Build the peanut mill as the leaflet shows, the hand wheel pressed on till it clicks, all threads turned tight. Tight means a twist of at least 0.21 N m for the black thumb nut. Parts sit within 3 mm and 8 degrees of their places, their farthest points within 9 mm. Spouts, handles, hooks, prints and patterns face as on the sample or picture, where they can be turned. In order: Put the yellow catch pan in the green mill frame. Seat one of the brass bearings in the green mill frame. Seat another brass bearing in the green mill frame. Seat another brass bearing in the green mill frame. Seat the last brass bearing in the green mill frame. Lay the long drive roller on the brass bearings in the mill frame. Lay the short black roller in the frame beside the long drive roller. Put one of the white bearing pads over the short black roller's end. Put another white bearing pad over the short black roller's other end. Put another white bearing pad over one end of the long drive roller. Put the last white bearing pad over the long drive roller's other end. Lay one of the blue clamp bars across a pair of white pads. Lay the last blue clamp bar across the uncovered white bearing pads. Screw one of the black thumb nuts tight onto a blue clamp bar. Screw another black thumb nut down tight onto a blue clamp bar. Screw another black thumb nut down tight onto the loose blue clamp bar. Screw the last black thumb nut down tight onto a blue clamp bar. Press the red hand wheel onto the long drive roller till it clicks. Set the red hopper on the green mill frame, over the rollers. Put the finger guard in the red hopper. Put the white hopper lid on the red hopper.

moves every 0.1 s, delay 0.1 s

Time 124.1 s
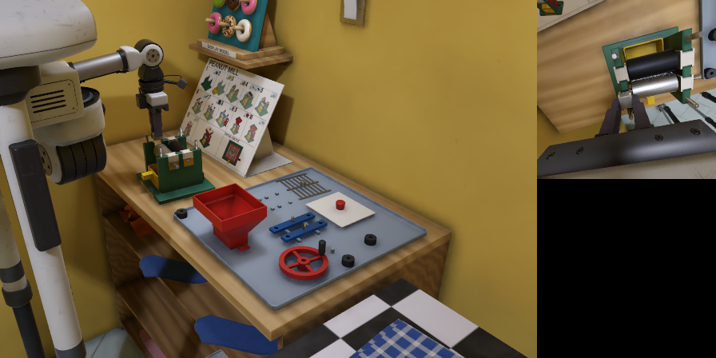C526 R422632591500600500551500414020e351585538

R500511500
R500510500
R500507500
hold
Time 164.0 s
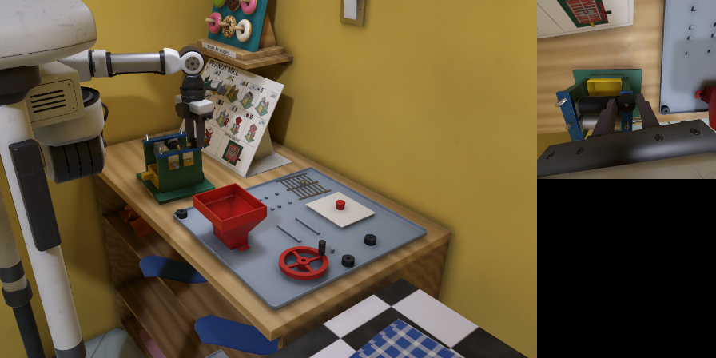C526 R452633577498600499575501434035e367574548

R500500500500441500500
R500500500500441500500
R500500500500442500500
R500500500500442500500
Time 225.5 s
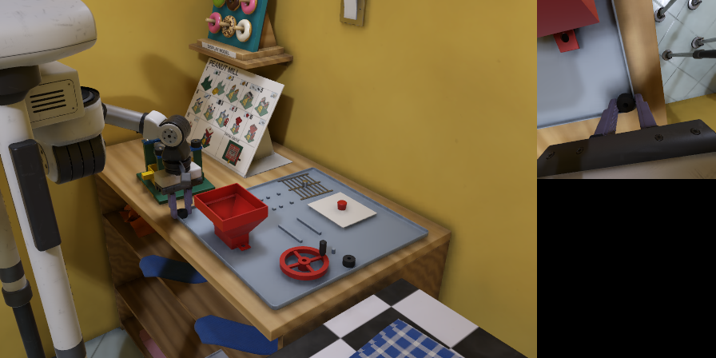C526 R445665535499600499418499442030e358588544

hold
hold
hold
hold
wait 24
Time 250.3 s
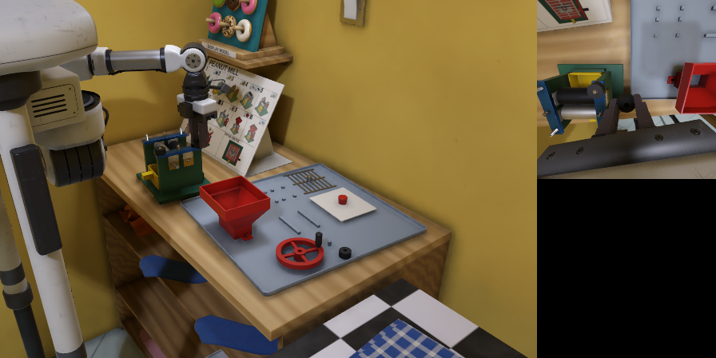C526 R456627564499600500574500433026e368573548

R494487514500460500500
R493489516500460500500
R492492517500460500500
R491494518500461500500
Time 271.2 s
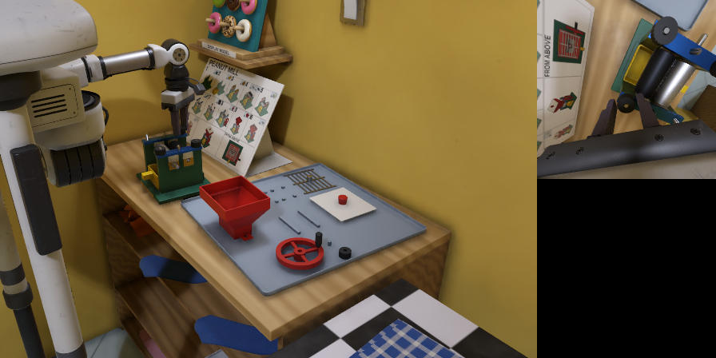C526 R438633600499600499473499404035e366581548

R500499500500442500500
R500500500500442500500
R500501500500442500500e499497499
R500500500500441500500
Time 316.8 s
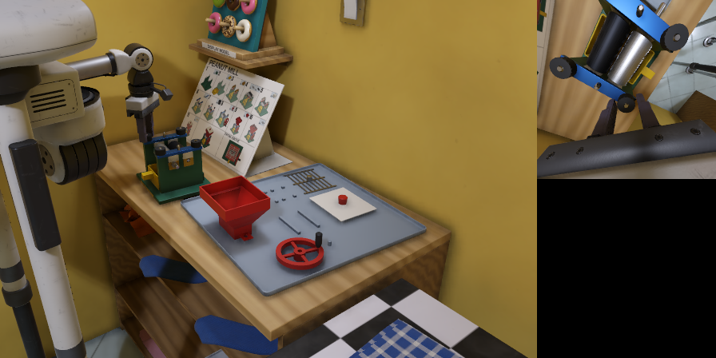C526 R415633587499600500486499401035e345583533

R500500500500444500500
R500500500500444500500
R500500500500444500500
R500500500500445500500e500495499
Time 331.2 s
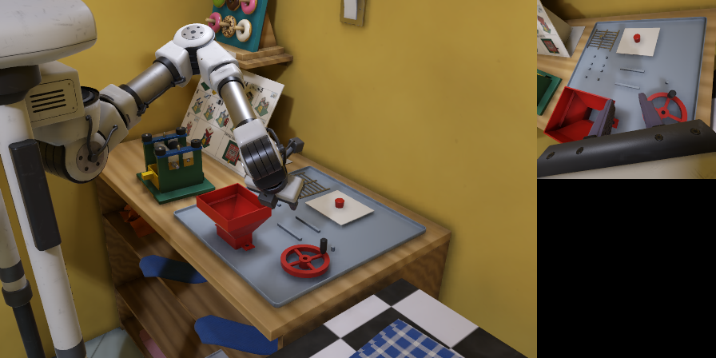C526 R512634494521573565590512457042e463557535

R516537467510495490500
R514537469509495491500e545529451
R512534472508496492500e537521446
R509525479506497493500e525508455
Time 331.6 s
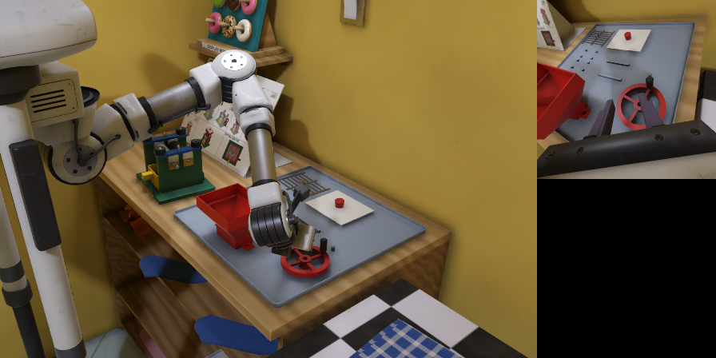C526 R518649481525560576594505466042e484567515

R506516486504499495500e515505469
R503508493
hold
hold
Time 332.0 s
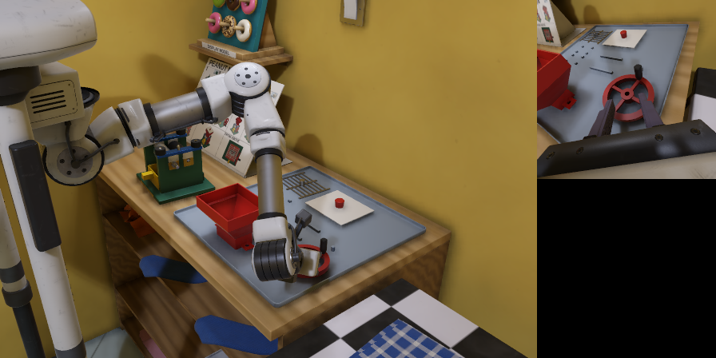C526 R520655476527554580595501468042e492570501

hold
hold
R502504508
R505509515
R506513520
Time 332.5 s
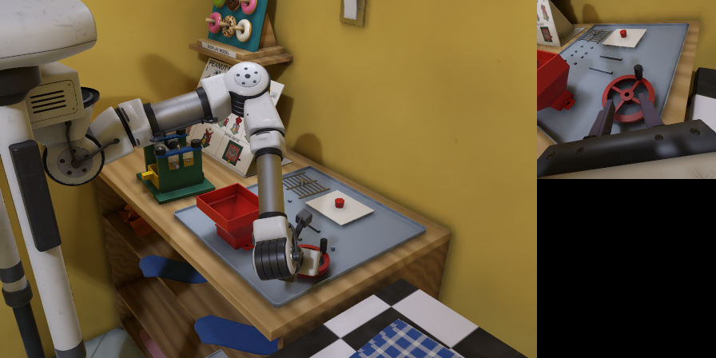C526 R521656477527554580595501467042e492570502

R506513519
R505510515
R504507510
R502503505
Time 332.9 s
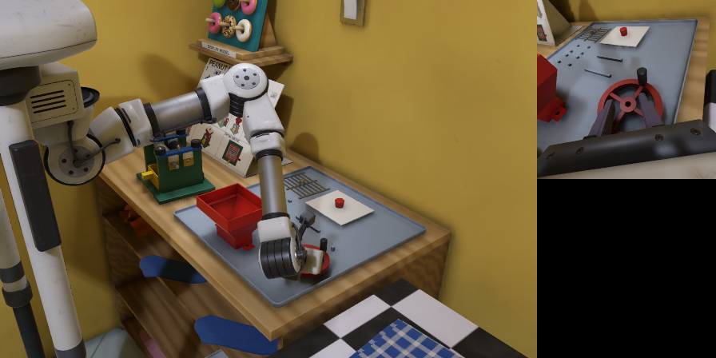C526 R523661484527554580595501467042e490572506

R501501502
hold
R500500500500499500460
R500500500500499500460
R500500500500500500460
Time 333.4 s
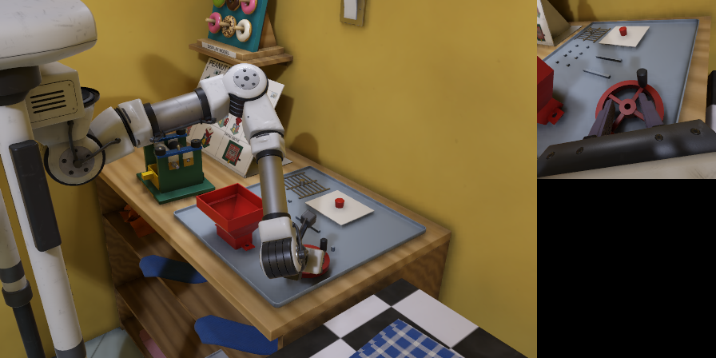C526 R523661485527554580595501468042e490572506

hold
R500500500500500500463
hold
hold
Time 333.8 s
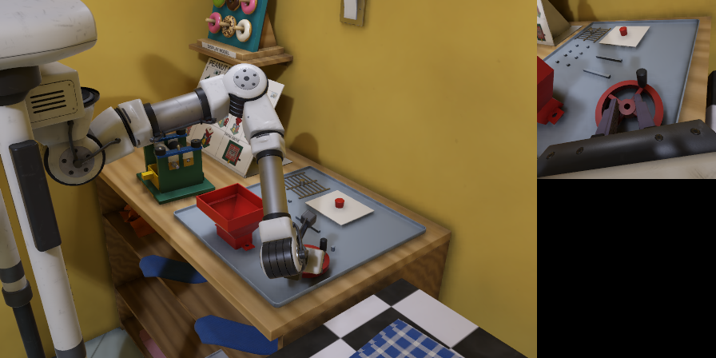C526 R523661485526554580595501468027e490572506

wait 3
R500492500
R499483500
R498472502501501503500
R495465504501503507500
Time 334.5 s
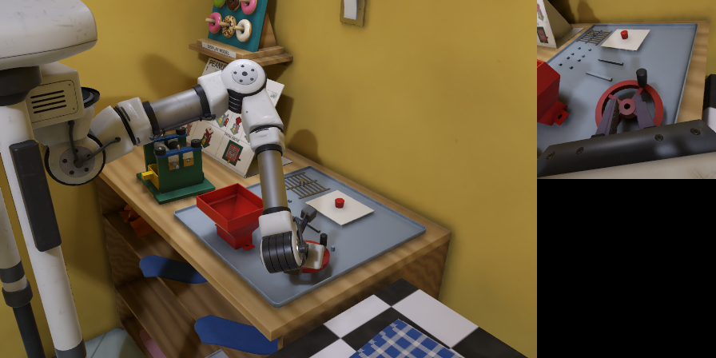C526 R523657485526555580595501468027e489570507

R491456508501507514500
R485451512502510521500
R480449517502512527500e466460524
R476452521501514530500e461472533
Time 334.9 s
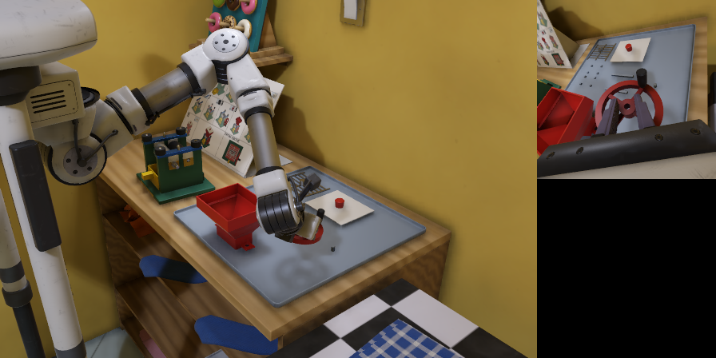C526 R519639489522559578588523458027e481556512

R472459527500516533500e457486542
R468466532499518534500e453490542
R464476537498519533500e449500545
R461483540498519531500e446501541
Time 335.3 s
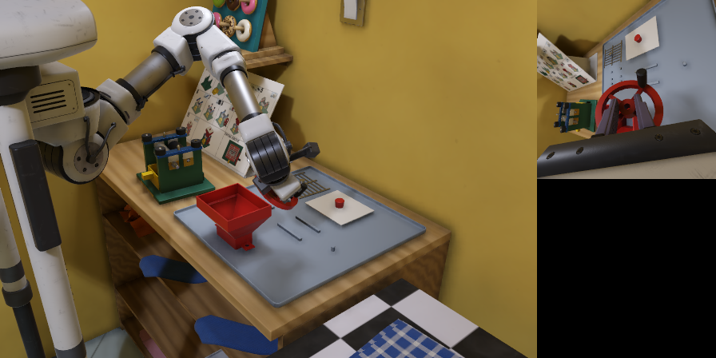C526 R507623500511567573557557440027e464547528

R460493543497518530500
R460498543496518528500
R460500543495518527500
R459501543494519527500
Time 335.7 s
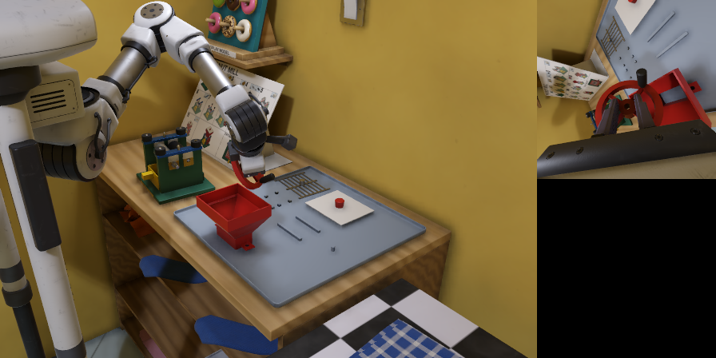C526 R490620518500573568513568427027e441547543

R459502543493519527500e435513520
R459503542492520526500e434524520
R459508540491522526500e437522513
R458514537491523527500e442512504
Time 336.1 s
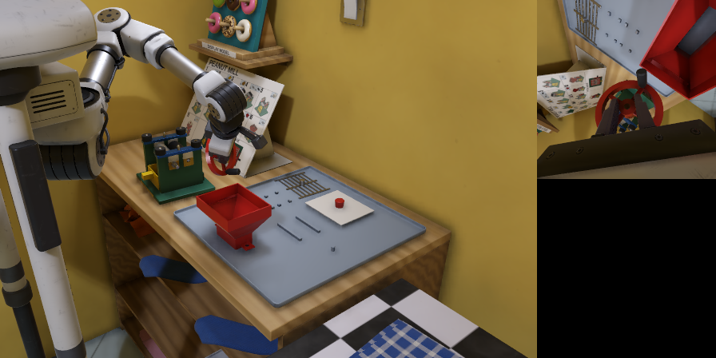C526 R474621535490578561469556423027e413551551

R458523530489524527500
R459532524487524527500
R462539516487524525500
R466542511488522522500
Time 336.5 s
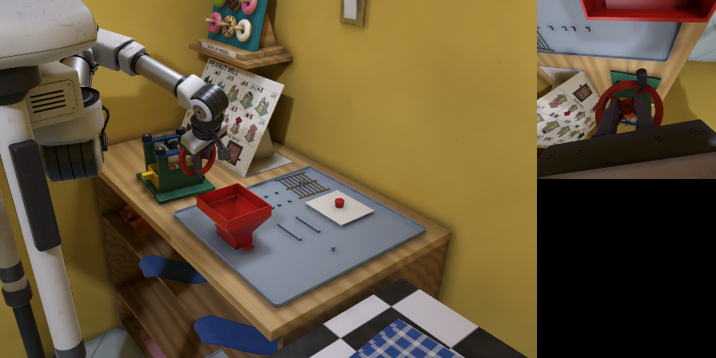C526 R457631547478582553429524434027e393556552

R473534509490517516500
R480523510493511510500
R488510508497505505500
R494503505
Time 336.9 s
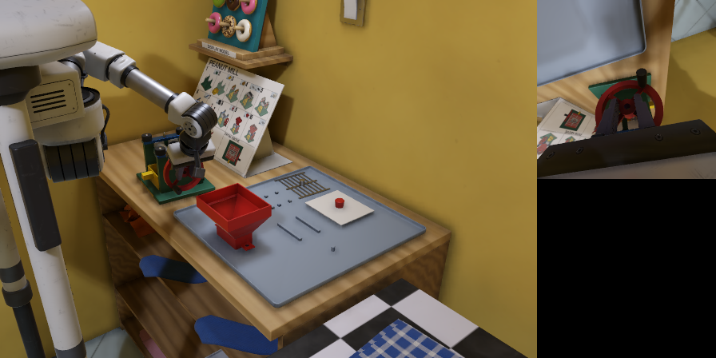C526 R446644551472583548414500450027e385560552

hold
R500499502
hold
R500500501
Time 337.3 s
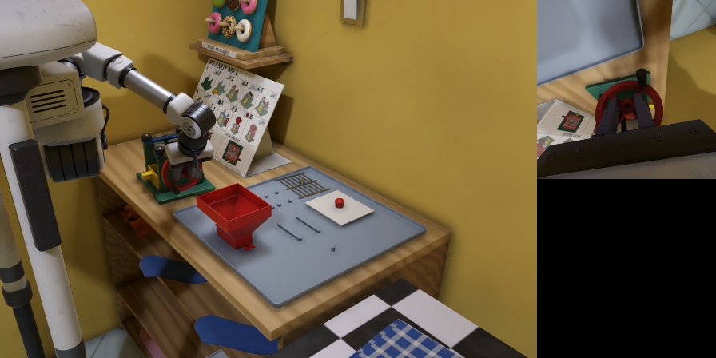C526 R445644552472583548414499450027e384560551

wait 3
R497500505499500500500
R494500509
R494500510
R496500507
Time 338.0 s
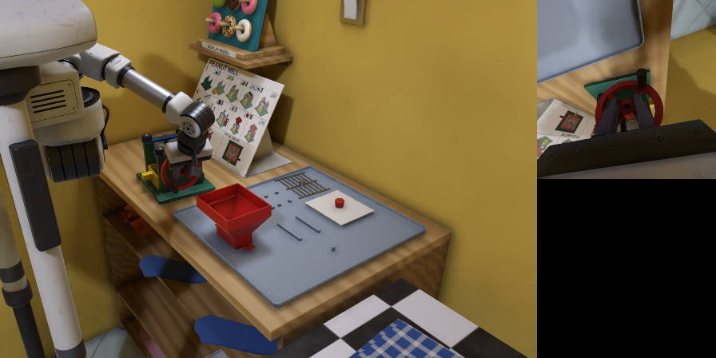C526 R444644554472584547414499450027e381560550

R496500506
R495499507
hold
hold
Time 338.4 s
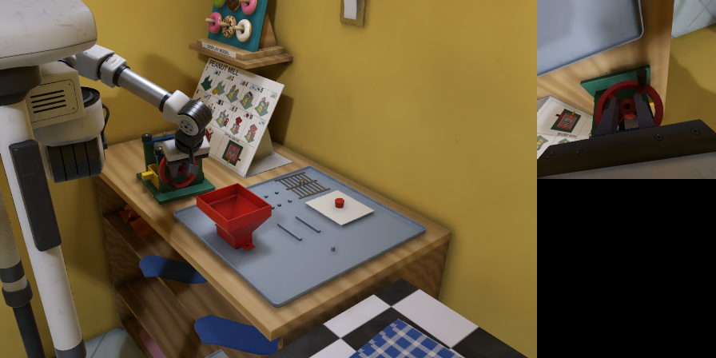C526 R442644557472584547414499450027e379560549

hold
R498500504
R495500508
R494501509
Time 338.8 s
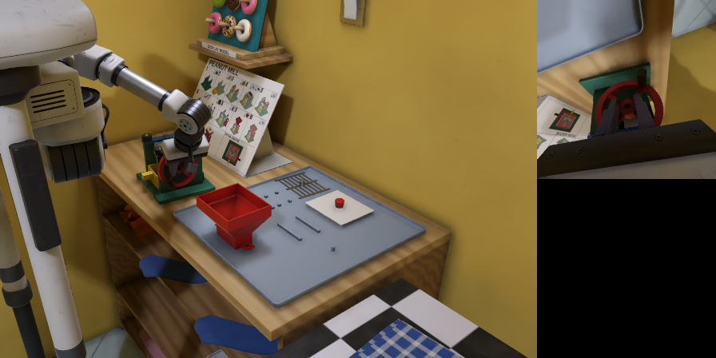C526 R442644558472584547414499450027e378560549

R495501508
R496502507
R496503508e494504499
R496503508
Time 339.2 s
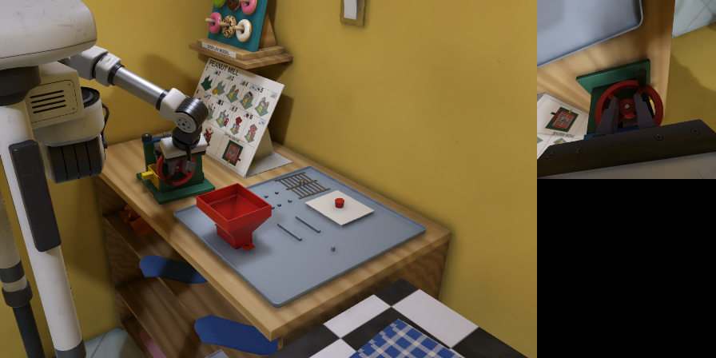C526 R441644560472584546414499450027e376559548

hold
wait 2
R497502505
R498501503
R499500501
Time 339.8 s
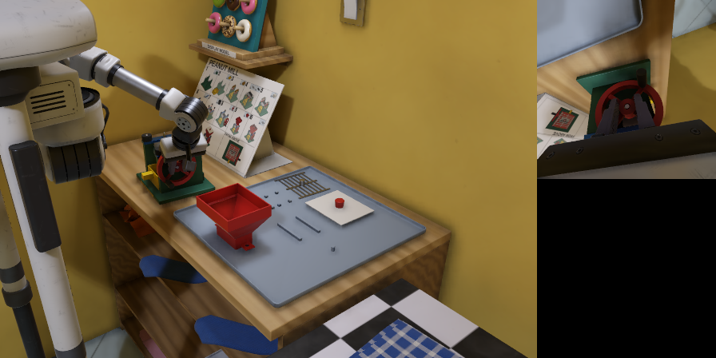C526 R441644560472584546413499450027e375560548

R500500499
R501499497
R502499496
hold
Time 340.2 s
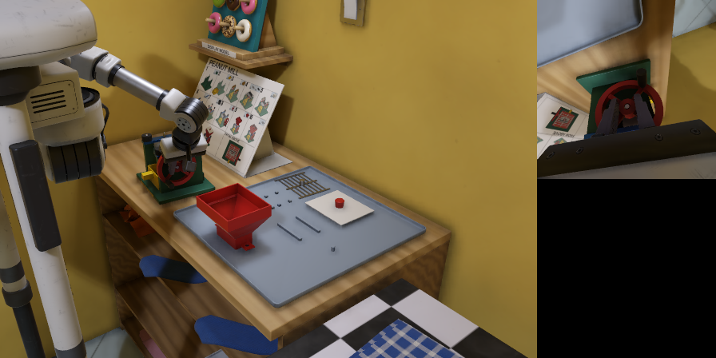C526 R441644560472584547414499450027e376560548

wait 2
R500500501
R499500502500500500515
R499500502
R499500502
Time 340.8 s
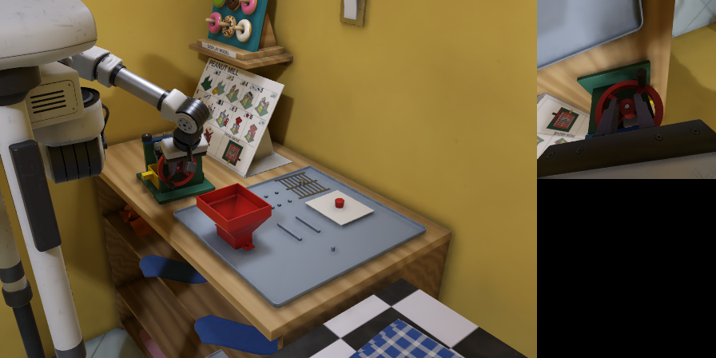C526 R441644559472584547414499450027e376560548

hold
hold
hold
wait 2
R503492495
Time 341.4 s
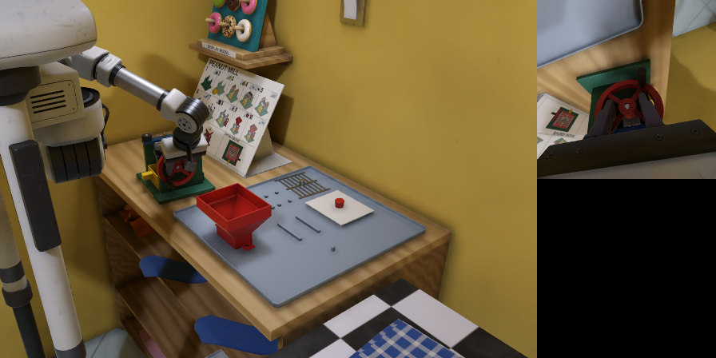C526 R441644560472584547414499450042e376560548

R504486490
R498492486
R491506485
R489519487
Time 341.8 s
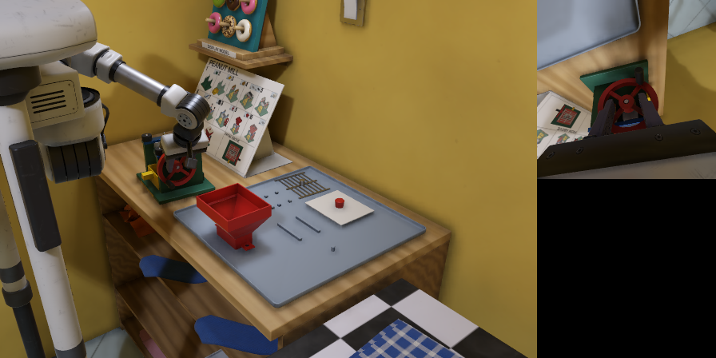C526 R441641556472584547414499450042e377558547

R493525493
R502523500
R510518505
R515513508
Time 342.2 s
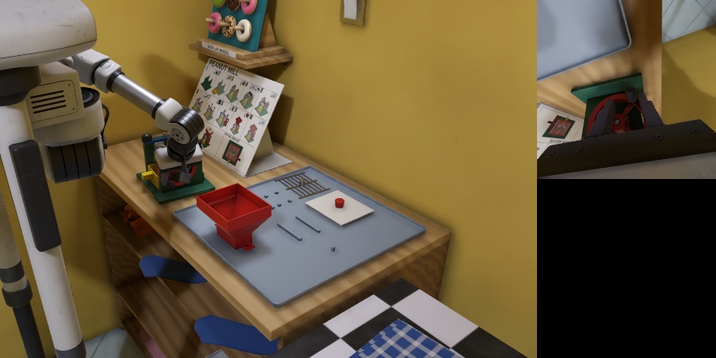C526 R439649553472584547414499450042e377562549

R516509510
R514504509
R510502506
hold
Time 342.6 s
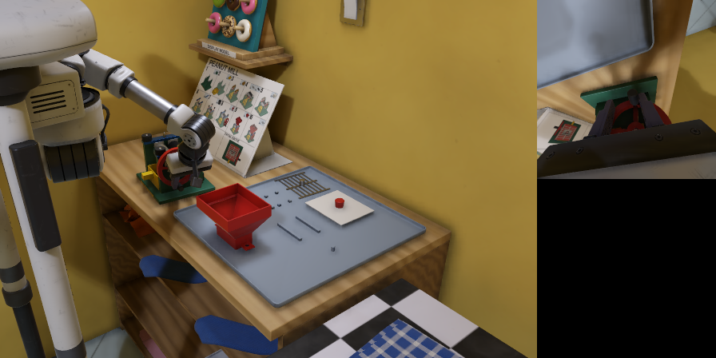C526 R445653557472584547414499450042e383566553

hold
R500500500
hold
hold
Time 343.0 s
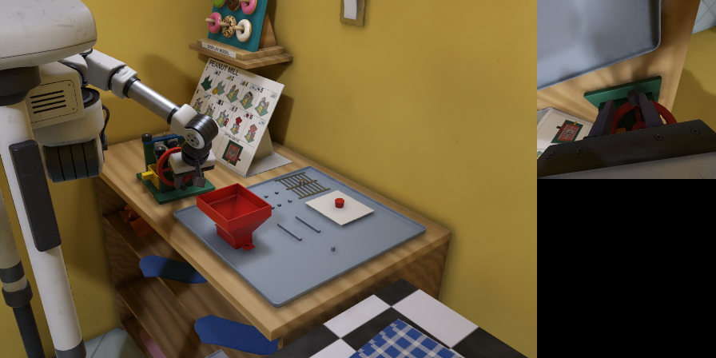C526 R446654557472584547414499450042e384566553

R503491495e500499500
R506482490
R512476484498500499500
R519475480496499497478
